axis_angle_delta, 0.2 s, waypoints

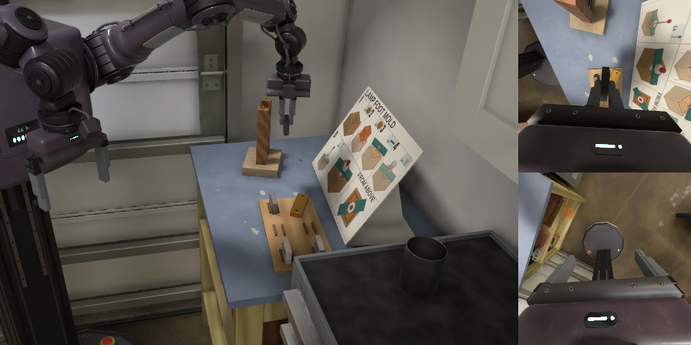R 304 -45 306, 0 0 -100, 0 -100 0, 110. L 339 573 235, 1 0 -100, 81 58 0, 13. Base. Camera 989 -444 774, -51 70 -51, 80 60 3

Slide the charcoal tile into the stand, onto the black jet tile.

right position: 0.0 0.0 0.0; rotation: 0.07 -0.99 0.08 0.1
left position: -4.0 2.7 2.5; rotation: -0.01 0.26 -0.97 2.2; gripper: 0.0
base: 0.0 0.0 0.0
